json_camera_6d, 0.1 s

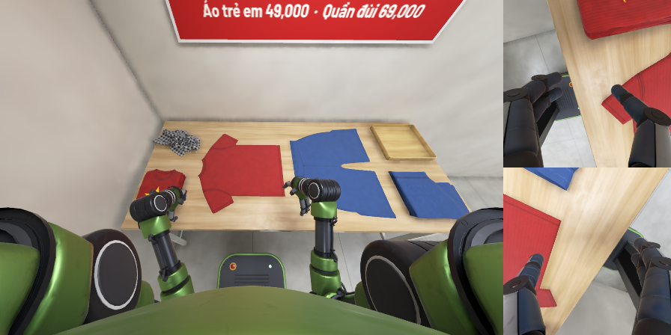R 190 140 750, 0 53 85, 50 73 -46, 125, tips 0 -72 146, 12 70 147, -12 70 147. L -316 172 724, -17 49 85, 32 -79 52, 68, tips 0 43 146, 12 -42 147, -12 -42 147. Base. Head 0 57. Camera 1660, 0 -54 -84
{"right": {"position": [0.190, 0.140, 0.750], "rotation": [0.866, -0.422, 0.268, 0.500, 0.732, -0.462], "gripper": 0.125, "thumb": [0.000, -0.072, 0.146], "index": [0.012, 0.070, 0.147], "middle": [-0.012, 0.070, 0.147]}, "left": {"position": [-0.316, 0.172, 0.724], "rotation": [-0.932, -0.362, 0.029, 0.323, -0.790, 0.521], "gripper": 0.068, "thumb": [0.000, 0.043, 0.146], "index": [0.012, -0.042, 0.147], "middle": [-0.012, -0.042, 0.147]}, "base": [0.000, 0.000, 0.000], "head": [0.000, 1.001]}

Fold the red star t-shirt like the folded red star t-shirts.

{"right": {"position": [0.186, 0.128, 0.763], "rotation": [0.870, -0.415, 0.264, 0.492, 0.736, -0.465], "gripper": 0.106, "thumb": [0.000, -0.060, 0.145], "index": [0.012, 0.059, 0.146], "middle": [-0.012, 0.059, 0.146]}, "left": {"position": [-0.297, 0.169, 0.733], "rotation": [-0.933, -0.353, 0.060, 0.332, -0.788, 0.519], "gripper": 0.048, "thumb": [0.000, 0.031, 0.146], "index": [0.012, -0.030, 0.147], "middle": [-0.012, -0.030, 0.147]}, "base": [0.000, 0.000, 0.000], "head": [0.000, 1.001]}
